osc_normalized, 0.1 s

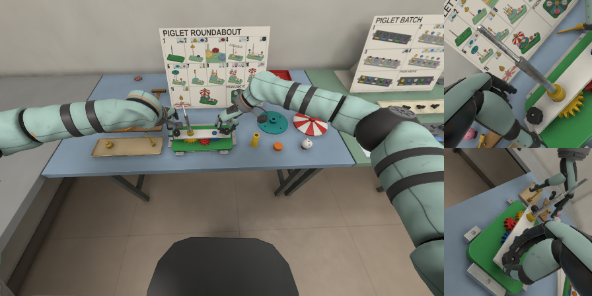R 551 -10 55, 0 1 -100, -4 100 1, 19, tips 12 24 104, 20 56 105, 6 56 104. L 541 181 79, 0 0 -100, -100 1 0, 60, tips 13 11 103, 13 -88 104, 5 -36 64. Base. Head 1 46. Camera 171 1 518, 54 1 -84, 2 -100 0

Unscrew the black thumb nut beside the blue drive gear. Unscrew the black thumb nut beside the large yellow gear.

[0.000, 0.000, 0.000, 0.000, 0.000, 0.000, 0.91, 0.006, 0.016, -0.006, -0.001, -0.018, -0.005, 0.003, -0.014, -0.005, 0.000, 0.000, 0.000, 0.000, 0.000, 0.000, -0.50, 0.000, 0.000, 0.000, 0.000, 0.000, 0.000, 0.000, 0.000, 0.000, 0.000, 0.000, 0.000, 0.000, 0.000]
